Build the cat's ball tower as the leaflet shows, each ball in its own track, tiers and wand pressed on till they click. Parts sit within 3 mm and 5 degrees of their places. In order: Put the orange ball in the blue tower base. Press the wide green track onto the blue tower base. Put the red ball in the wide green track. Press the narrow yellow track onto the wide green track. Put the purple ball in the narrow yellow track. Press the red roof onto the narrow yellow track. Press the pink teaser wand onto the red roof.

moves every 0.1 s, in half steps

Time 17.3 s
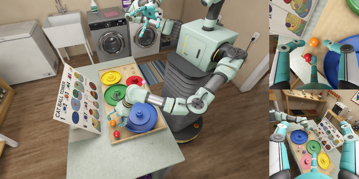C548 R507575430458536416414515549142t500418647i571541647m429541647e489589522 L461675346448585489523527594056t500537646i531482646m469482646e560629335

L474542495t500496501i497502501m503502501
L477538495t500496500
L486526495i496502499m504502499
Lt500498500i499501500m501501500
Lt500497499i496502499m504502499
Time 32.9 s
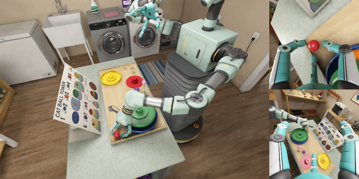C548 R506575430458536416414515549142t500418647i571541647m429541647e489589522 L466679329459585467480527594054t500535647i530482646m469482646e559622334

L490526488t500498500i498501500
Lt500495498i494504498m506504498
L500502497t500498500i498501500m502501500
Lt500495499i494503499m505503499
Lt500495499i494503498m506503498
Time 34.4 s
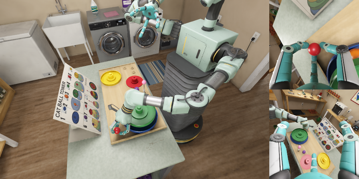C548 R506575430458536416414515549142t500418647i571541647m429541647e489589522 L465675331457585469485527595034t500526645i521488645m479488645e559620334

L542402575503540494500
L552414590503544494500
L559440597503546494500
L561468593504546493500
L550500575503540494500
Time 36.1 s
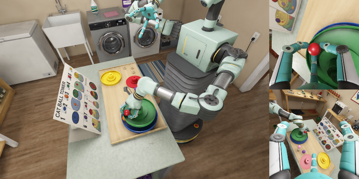C548 R505577430458537417415515550142t500419647i570540647m430540647e489591523 L479669354454588490526524594035t500527645i522487645m478487645e567615326

R430576525515512481500t500512504i484491505m516491505 L520454502t500501500
R419590528518516478500t500504500i497498500m503498500 L534434493503492503500t500501500i502499500m498499500
R416596531519518477500t500506499i496498498m504498498 L545426482507482504500i501500500m499500500
R416600531519518477500t500505498i498499497m502499497 L560428466512470508500t500507501i507496501m493496501
R417602529519516477500t500507499i495497498m505497498 L574438454516462509500t500505501i505497501m494497501
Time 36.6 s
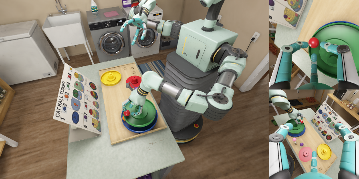C548 R489595436457552426423521560124t500429647i561535648m439535648e491603532 L485658352453587489518522596040t500529646i524486645m476486645e573609321

R417604529518516478500t500508499i493496499m507496499 L592448444517458511500t500508501i508495501m492495501
R417606529518516478500t500508499 L606456435517456511500t500504500i504497501
R419606531516516480500t500507500i496498500m504498500 L618462430517456511500t500505500i505497501m495497500
R419606531516514480500t500506500i493496500m507496500 L627470427516458509500i504498500m496498500
R420606529516514480500t500506500i491495500m509495500 L631476425516460509500t500503500i503498500
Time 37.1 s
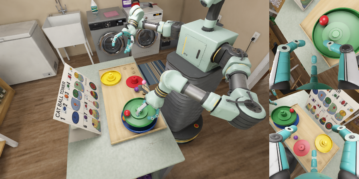C548 R473615441458565436432524569107t500440647i554531647m446531647e495613539 L502650341450585485491512599058t500537646i532482647m468481646e594607311

R420606529516514480500t500506500i493496500m507496500 L632482424516462509500t500503500i503499500m498499500
R422610528516516480500t500507500i491495500m509495500 L632486424517462508500t500502500i502499500
R422610528516516480500t500506500i493496500m507496500 L632490424516462507500t500502500i502499500m498499500
R424612528516516480500t500506500i496498500m504498500 L632492424514464508500
R427614525518516478500t500506500i496498500m504498500 L634494425514464508500t500502500i502499500m498499500
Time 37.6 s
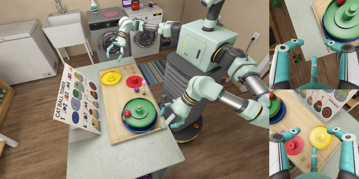C548 R456640447464579450444525579081t500450647i541524647m459524647e495620540 L531647324449584481462498592065t500541646i535480646m465480646e624609305

R430614522519516477500i497498500m503498500 L634496425514464508500t500501500i501499500
R435610519521518475500t500501500i499499500m501499500 L632496427514464508500t500502500i501499500
R447596516516516480500t500508499i489494498m511494498 L631498425514462508500t500501500m499499500
R462578511514512485500t500502500i499499500m501499500 L631500425514462508500
R479550508t500507499i492495499m508495499 L631500425516460509500i501500500
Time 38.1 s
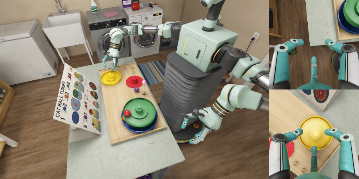C548 R443661451472589463457523587065t500458646i534520646m466520646e493625533 L557647308449583476440486579068t500543646i536479646m464479646e655611310

Rt500498501i504502501m496502501 L632500427516460509500
Rt500498500 L632496427517458511500
L628496428516458509500
L609494437513466507500
R500498500 L585494451509476505500
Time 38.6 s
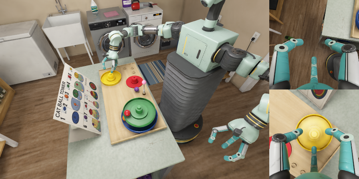C548 R442664452473590465458522588071t500456646i538521647m462521647e492626532 L580647295451582472424475560069t500543646i537479646m463479646e680609323

L553494470
hold
L511496497
hold
hold
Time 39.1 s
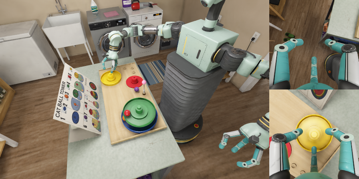C548 R442664451473590465458522588072t500456646i538522647m462522647e492626532 L589646290452582471420472553069t500543646i537479646m463479646e685609327

hold
hold
hold
R502494504 L500498503
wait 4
R500516500500500497500t500502500i497498500m503498500
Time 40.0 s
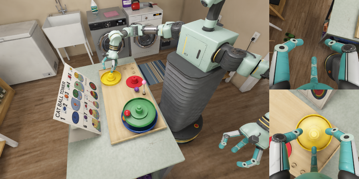C548 R442664452473590465458522588072t500456646i538522647m462522647e492626532 L589647290452582471420472553069t500543646i537479646m463479646e685609327

R497534497t500508499i490494498m510494498
R496550493t500502500i498499500m502499500
R496556493t500510498i488494497m512493497
R496554493t500502501i500501501m500501501
R497548494t500506500i493496499m507496499
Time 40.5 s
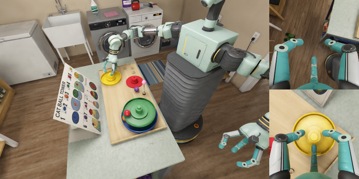C548 R441673450474590465458522588052t500464645i529517645m471516645e492630531 L589647290452582471420472553069t500543646i537479646m463479646e684609327

R498532496t500498501i504502501m496502501
hold
hold
Rt500504501i497498501m503498501
Rt500504500i497498500m504498500
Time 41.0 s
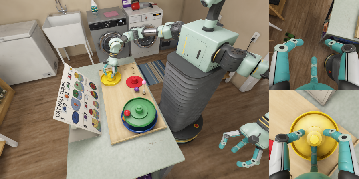C548 R441677450474590465458522588057t500463646i532518646m468518646e492632530 L589647290452582471420472553069t500543646i537479646m463479646e685609327

Rt500505500i496498500
Rt500506500i496497500m505498500
Ri496498500m504498500
Rt500505500i496498500m504498500
Ri499500500m500500499
R500498503t500510496i488493495m512493495
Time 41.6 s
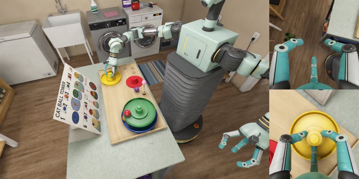C548 R441677450474590465458522588044t500471647i526515647m473515647e492632530 L589647290452582471420472553069t500543646i537479646m463479646e685609327

Rt500519492i476486488m524486488
Rt500526487i468481481m532481481
Rm531482482
Ri470482482
R501498501
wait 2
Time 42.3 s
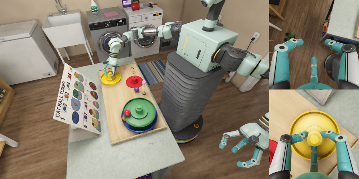C548 R441677450474590466459522588039t500474646i524514646m476514646e492632530 L589647290452582471420472553069t500543646i537479646m463479646e684609327

R504478496
R511458486500496500500
R526438461500486500500
R542428435500478500500
R557428411501472501500
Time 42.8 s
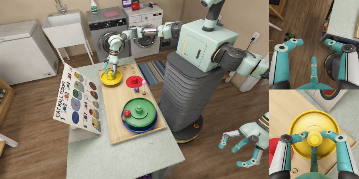C548 R444670445476590464454522586039t500474646i524515646m476514646e490628527 L589647290452582471420472553069t500543646i537479646m463479646e684609327

R565430396501470501500
R570436388501472501500
R572440386501474499500
R573446385501474499500e473480398
R574448383501476499500
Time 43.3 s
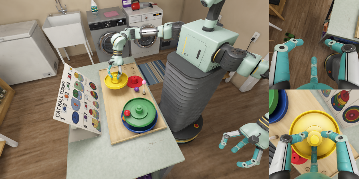C548 R459657420484591461437521575039t500474646i524515646m476514646e484623511 L589647290452582471420472553069t500543646i537479646m463479646e685609327

R576452382500476500500
R576454382500478500500
R576460382500478500500t500523489i470481482m530484483
R577462380500478500500
R577464380500476500500
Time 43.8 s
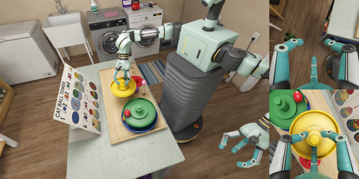C548 R474649396490591460426521564039t500474646i525515646m476514646e482618489 L589647290452582471420472553069t500543646i537479646m463479646e685608327

R577466380500476500500e513478372
R577472380500474500500
R577476378500472500500
R576484379500468500500
R574494383500468500500
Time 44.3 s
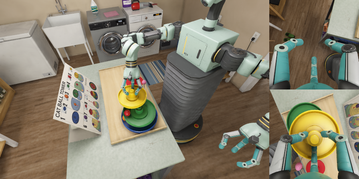C548 R489645371499592460415520549039t500474646i525515646m476514646e485613464 L589647290452582471420472553069t500543646i537479646m463479646e685608327

R562510405500472500500
R546522431500478500500
R527520462500486500500
hold
hold
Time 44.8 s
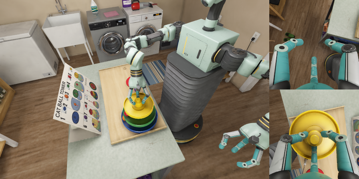C548 R496648359504592460410520538039t500474646i525515646m477514646e491613451 L589647290452582471420472553069t500543646i537479646m463479646e685608327

hold
hold
hold
R503504503501500501500
R503512506
R503520506504500501500
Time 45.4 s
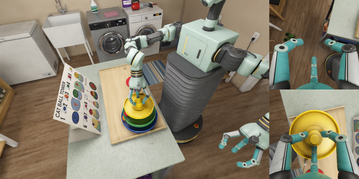C548 R497649359503592461410520538039t500474646i525515646m477514646e491613450 L589647290452582471420472553069t500543646i537479646m463479646e685608327

R502522504
R502522504
R502520504e504524493
R502518504e503522497
R502516504
